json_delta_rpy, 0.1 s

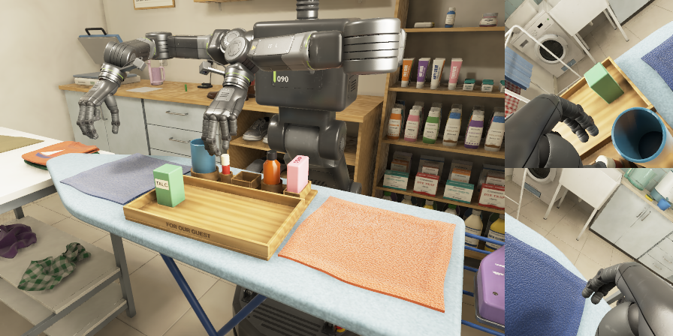R 428 -418 988, 6 8 -99, 100 -7 5, 51, tips 15 14 124, 24 79 125, 7 80 125, -10 40 66, -22 39 60. L 396 -58 985, 0 1 -100, -100 -4 0, 31, tips 15 -23 125, 24 -69 126, 6 -70 126, -10 -42 59, -22 -40 53. Base. Camera 1017 378 1234, -81 -46 -37, -48 87 -2

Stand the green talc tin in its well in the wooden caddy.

{"right": {"position": {"x": -0.3, "y": 0.1, "z": 0.2}}, "left": {"position": {"x": 19.8, "y": -6.9, "z": 3.2}, "grip": 0.62, "thumb": {"thumb_x": 0.0, "thumb_y": 3.6, "thumb_z": 0.1}, "index": {"index_x": 0.8, "index_y": -4.3, "index_z": 0.1}, "middle": {"middle_x": 0.0, "middle_y": -3.6, "middle_z": 0.0}, "ring": {"ring_x": -0.9, "ring_y": -1.6, "ring_z": 2.9}, "little": {"little_x": 0.2, "little_y": 1.0, "little_z": -0.4}}}
